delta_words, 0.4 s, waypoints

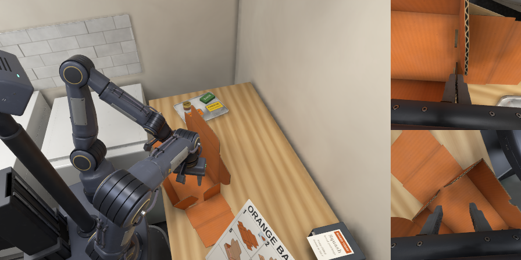R -64 818 532, 1 100 0, -99 1 16, 48. L -124 881 734, 33 93 16, -43 0 91, 2. Base. Camera 933, -4 72 70, 100 6 0

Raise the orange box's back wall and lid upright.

R up 1 near 19 ccw 17 L right 1 down 9 near 1 tipnear 1 cw 1 tipleft 1 close 2 B500500500
